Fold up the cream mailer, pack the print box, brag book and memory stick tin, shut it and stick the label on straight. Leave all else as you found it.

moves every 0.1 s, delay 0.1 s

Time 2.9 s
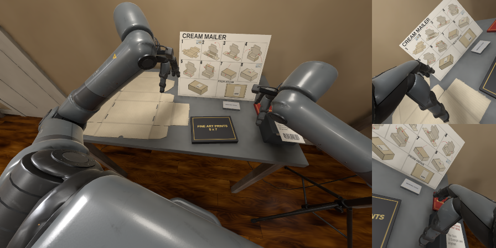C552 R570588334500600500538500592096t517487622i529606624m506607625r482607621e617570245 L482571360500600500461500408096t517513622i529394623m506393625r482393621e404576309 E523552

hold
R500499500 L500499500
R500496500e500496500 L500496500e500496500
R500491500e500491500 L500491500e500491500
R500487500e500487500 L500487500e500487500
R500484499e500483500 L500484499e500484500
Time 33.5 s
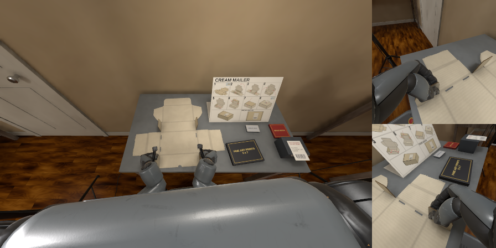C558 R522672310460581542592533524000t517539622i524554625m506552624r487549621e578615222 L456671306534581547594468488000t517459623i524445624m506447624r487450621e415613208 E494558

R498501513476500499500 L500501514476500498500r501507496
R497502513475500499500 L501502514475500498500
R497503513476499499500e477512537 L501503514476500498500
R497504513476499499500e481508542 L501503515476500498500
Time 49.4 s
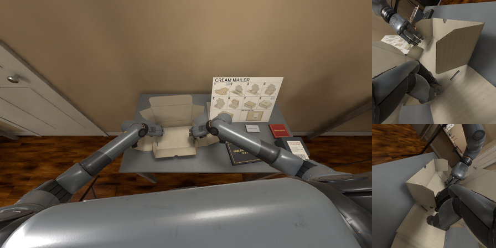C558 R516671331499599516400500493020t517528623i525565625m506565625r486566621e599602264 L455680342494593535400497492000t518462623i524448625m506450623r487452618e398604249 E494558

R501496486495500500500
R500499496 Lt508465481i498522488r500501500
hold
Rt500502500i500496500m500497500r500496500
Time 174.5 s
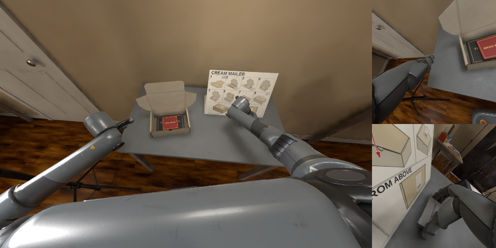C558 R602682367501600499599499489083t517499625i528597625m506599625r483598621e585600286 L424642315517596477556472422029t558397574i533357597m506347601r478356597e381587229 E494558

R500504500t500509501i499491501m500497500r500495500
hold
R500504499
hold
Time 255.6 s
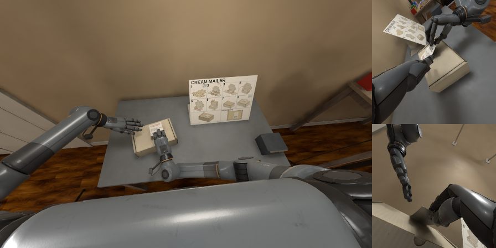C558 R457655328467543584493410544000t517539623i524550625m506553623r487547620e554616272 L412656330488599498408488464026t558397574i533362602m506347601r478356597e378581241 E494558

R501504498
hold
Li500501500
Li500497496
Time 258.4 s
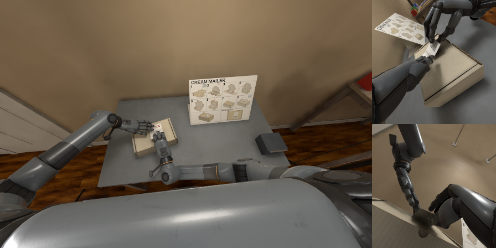C558 R457656326467543584493410544015t517530623i525561626m506561624r486557621e553617272 L424667336491600500407492464031t558397574i534355594m506345599r478356597e384590248 E494558

Rt500493500m500503500 Li500502503m500510511
Rt501495500
Rt501498500m500501500 Lm500511511
R500500498 Li500499499m500511511
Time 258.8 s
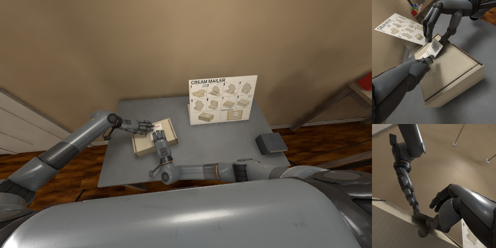C558 R457656326467543584493410544025t516523623i525564625m506564624r486564621e553617272 L424667336492600500407492465029t558397574i533357597m506345599r478356597e384590248 E494558

R502500492t501501500 Li500499498m500511511
R505499487t500503500 Lm500511511
R506499484t500504500
R508498484500499499500t500504500i500502499m500502500r500502500 Li500499498m500511512
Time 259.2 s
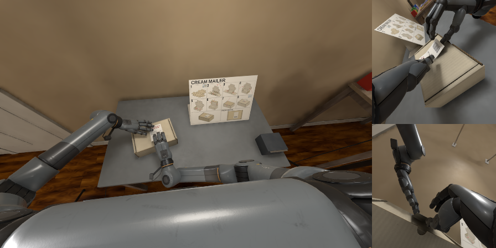C558 R459656322467543584493410544023t517524623i525564625m506564624r486564621e556618270 L424667336492600501407493465028t558397574i533358598m506346600r478356597e384590248 E494558

R512495485499497498500t500503500 Li500499498
R518492486497495496500t499500500i500504500m500504500r500504500 Lm500512512
R524489486495492494500 Lm500512512
R528487485494489493500t500496500i500504500m500504500r500504500 Lm500512513
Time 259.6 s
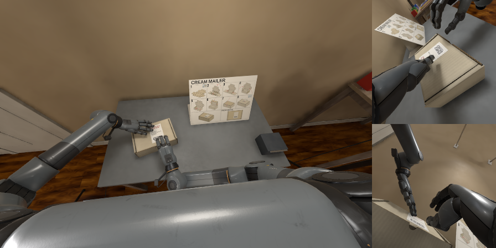C558 R466652314463549579484413546025t517526623i525568625m506568624r486568621e570615270 L424667336492600501407493465028t558397574i533359599m506346600r478356597e384590248 E494558

R529485485494489493500i500503500r500503500e550478510
R523487487495491494500e539479509 Lm500512512
R511493494497495496500t500499500 Li500497496m500513512
R502498499 Lm500513512
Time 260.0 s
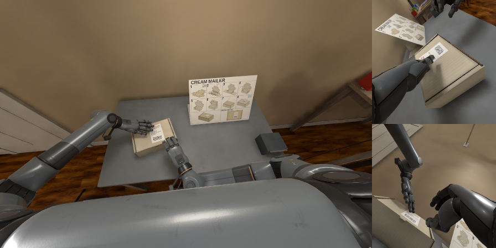C558 R476648308458558570470419550030t517523623i526570625m506570624r485571621e586608273 L424667336492600501407493465027t558397574i533359599m506347601r478356597e384590248 E494558

Lm500511511
Lm500512511
hold
R500501502 Li500497496m500512512
R500501503 Lm500512512
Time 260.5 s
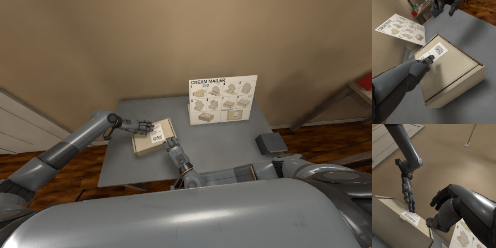C558 R476648308458558570470418550031t517523623i526570625m506570624r485571621e586608273 L424667336492600501407493465028t558397574i533359599m506347601r478356597e384590248 E494558

R499501503
Li500497496
hold
Li500497497m500513513
R500502501t500502500i500499500m500499500r500498500
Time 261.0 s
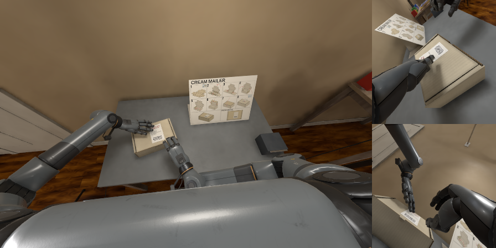C558 R476648309458558570470418550031t517523623i526570625m506570624r485571621e586608273 L424667336492600501407493465028t558397574i533359598m506347601r478356597e384590248 E494558

R500512503498504499500t500505500i500495500m500495500r500495500 L497508499i500498497
R500526507496509498500 L497508501
R500533508495511498500t500504500i500495500m500495500r500495500 L498509502i500501501
R500535509495511498500t500504500i500495500m500495500r500495500 L498510504i500501501
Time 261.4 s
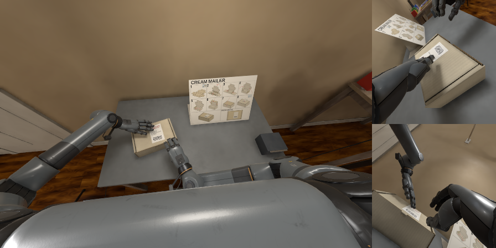C558 R476655311465561571473421555022t517527623i525566625m506566624r486566621e580612269 L424667337492600501407493465029t558397574i533356595m506347601r478356597e384591249 E494558

R497535510496507498500i500495500m500495500r500495500 L498509504
R494534510498503499500t500504500i500495500m500495500r500495500 L498509505
R493530510t500504500i500495500m500495500r500495500 L499509504m500513513
R493525510t500504500i500495500m500495500r500495500 L500509502
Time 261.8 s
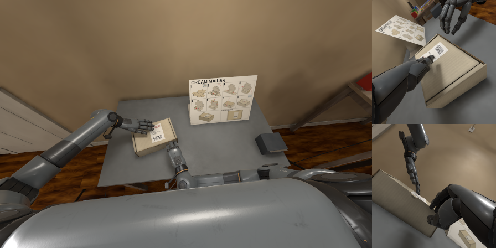C558 R475670314473564572477423560012t517531624i525560625m506560624r486560621e571616267 L424667338493600502406494466028t558397574i533357597m506347601r478356597e385591251 E494558

R494517510t500504500i500495500m500495500r500495500 L501509498
R495510509t500504500i499495500m500495500r500495500 L503509494
R498505507t500504500i499495500m500495500r500495500 L505510487m500512511
R500502504499500500500t500504500 L508510480
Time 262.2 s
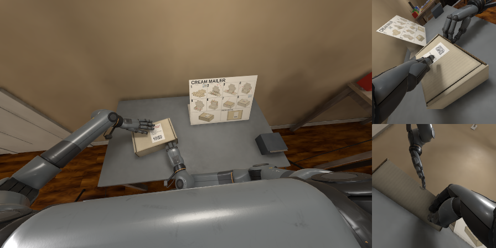C558 R473676317472564571477423560001t517536624i524555625m506553624r487554621e567617267 L425667337493600502407494464028t558397574i533357597m506348603r478356597e385591248 E494558

R501501502t499505500 L509510474
Rt499505500 L508509472m500512511
Rt500502499i500497499m500500501 L508509472
Rt501507497i500495498m500499499 L507509473
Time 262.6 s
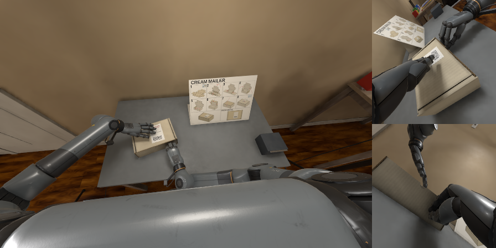C558 R473676318473565571477424560000t516540624i524553625m506550624r487552621e567617267 L429667328493600501407494463028t558397574i533357597m506347601r478356597e382590240 E494558

Rt501503499i500497499m500499500 L507508473
Rt501504499i500497499 L507508472
L507508472
R500500500 L507507473496502505500m500513513
